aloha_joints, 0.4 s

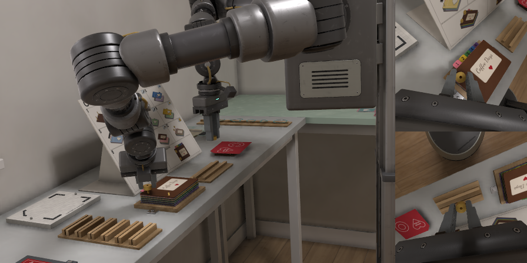R joints 99 28 -114 134 -70 -8 -145, 376 -198 123, 0 0 -100, 37 93 0, 21. L joints 84 29 -120 107 -19 -13 -96, 500 42 63, 19 -61 -77, -95 -30 0, 21. Torso joints 764. Base. Camera 42 1255 499, 24 -94 -24, -97 -23 -8
[1.472, 0.498, -2.090, 1.875, -0.330, -0.233, -1.678, 0.19, 1.722, 0.491, -1.985, 2.341, -1.227, -0.140, -2.535, 0.19, 0.764, 0.000, 0.000, 0.000]

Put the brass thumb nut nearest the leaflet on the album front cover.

[1.461, 0.494, -2.091, 1.865, -0.323, -0.235, -1.686, 0.16, 1.721, 0.493, -1.984, 2.340, -1.227, -0.140, -2.535, 0.16, 0.764, 0.000, 0.000, 0.000]
